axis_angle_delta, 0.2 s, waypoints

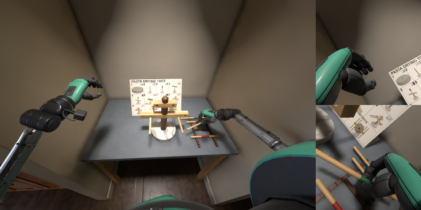R 466 -443 95, 5 4 -100, 98 19 6, 7, tips 15 36 124, 24 57 125, 6 59 125, -10 42 56, -22 42 51. L 547 134 402, 68 -39 -63, -60 19 -77, 20, tips 15 -30 125, 21 -64 125, 4 -64 125, -12 -65 122, -28 -67 109. Base. Head -15 40. Camera 93 -22 672, 72 -19 -67, -25 -97 1

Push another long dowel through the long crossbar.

right position: -1.5 1.5 2.2; rotation: 0.12 -0.13 0.98 10.2; gripper: 0.0; thumb: 0.1 1.1 -0.3; index: -0.1 -0.6 -0.2; middle: 0.0 -0.3 -0.2; ring: -0.1 0.0 0.0; little: 0.0 0.0 0.0
left position: 0.0 0.0 0.0; gripper: 2.0; thumb: 0.0 0.1 0.0; index: 0.0 -0.1 0.0; middle: 0.0 0.0 0.0; little: 0.0 0.0 0.0
base: 0.0 0.0 0.0
